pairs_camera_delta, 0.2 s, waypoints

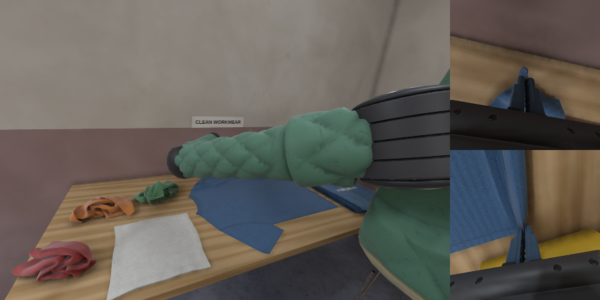R 393 128 1378, -13 89 43, -39 -45 81, 4. L -118 98 1278, -23 75 62, 91 -5 40, 4. Base. Camera 531, 7 -96 -28

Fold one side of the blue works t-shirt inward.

R: position x=+1 y=-1 z=-1 rotation rx=+0.3 ry=-0.1 rz=+0.3 grip=-4 | L: position x=+5 y=-4 z=-10 grip=+2 | base forward=+0 left=+0 turn_left=+0.0
